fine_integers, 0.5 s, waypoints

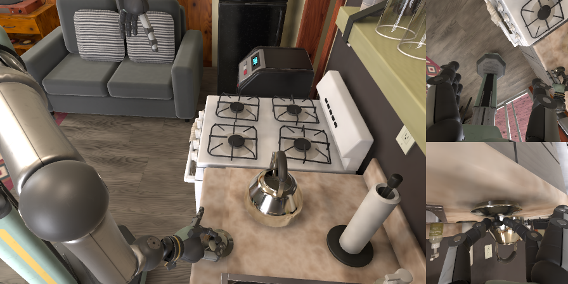R 330 -587 891, 80 -16 -58, 20 98 0, 19, tips 0 -19 145, 23 99 132, 0 18 147, -23 99 132. L 479 -76 1278, 0 0 -100, 0 -100 0, 126, tips 0 76 145, 23 -74 147, 0 -74 147, -23 -74 147. Camera 51 -863 1640, 50 53 -68, 73 -68 0
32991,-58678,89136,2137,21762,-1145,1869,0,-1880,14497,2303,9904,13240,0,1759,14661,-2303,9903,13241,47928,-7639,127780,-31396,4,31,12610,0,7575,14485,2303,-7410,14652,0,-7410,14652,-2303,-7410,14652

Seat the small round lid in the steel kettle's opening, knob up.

33725,-58919,92072,2860,21674,-1544,119,0,-780,14097,2303,8903,13980,0,52,13996,-2303,8902,13982,47927,-7647,127784,-31406,3,15,12610,0,7576,14485,2303,-7410,14652,0,-7410,14652,-2303,-7410,14652
